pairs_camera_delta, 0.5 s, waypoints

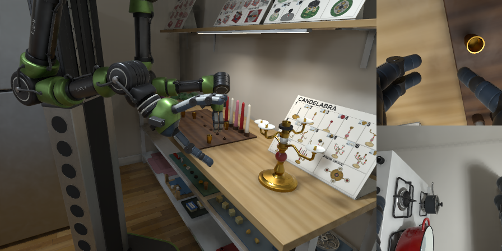R 52 13 509, 90 28 -34, 13 -91 -40, 126, tips 0 -75 146, 12 74 147, -12 74 147. L 135 7 1147, 1 94 35, -10 -35 93, 42, tips 0 30 145, 12 -29 146, -12 -29 146. Base. Camera 535, 0 -93 -36

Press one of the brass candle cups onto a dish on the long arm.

R: position x=+0 y=+0 z=+0 rotation rx=+0.0 ry=+0.1 rz=+0.0 thumb thumb_x=+0 thumb_y=+0 thumb_z=+0 index index_x=+0 index_y=+0 index_z=+0 middle middle_x=+0 middle_y=+0 middle_z=+0 | L: position x=-27 y=+12 z=+67 rotation rx=+0.5 ry=-11.4 rz=-3.7 grip=+1 thumb thumb_x=+0 thumb_y=+0 thumb_z=+0 index index_x=+0 index_y=+0 index_z=+1 middle middle_x=+0 middle_y=+0 middle_z=+0 | base forward=+0 left=+0 turn_left=+0.0
